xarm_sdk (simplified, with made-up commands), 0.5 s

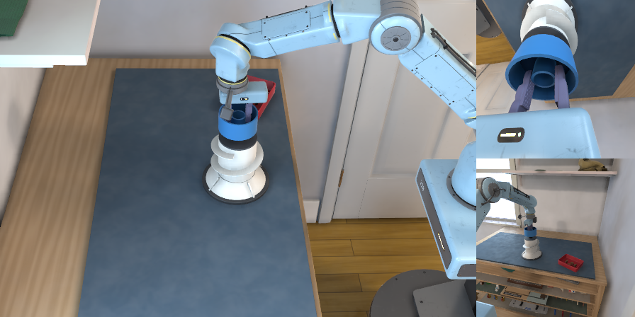R 672 -72 219, 0 0 -100, 100 6 0, 33. Base. Camera 732 1052 1158, -5 -72 -69, -100 4 4
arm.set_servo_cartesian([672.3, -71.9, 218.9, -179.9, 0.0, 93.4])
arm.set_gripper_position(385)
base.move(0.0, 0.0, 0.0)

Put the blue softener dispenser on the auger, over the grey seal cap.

arm.set_servo_cartesian([670.9, -71.8, 215.1, -180.0, 0.0, 93.4])
arm.set_gripper_position(0)
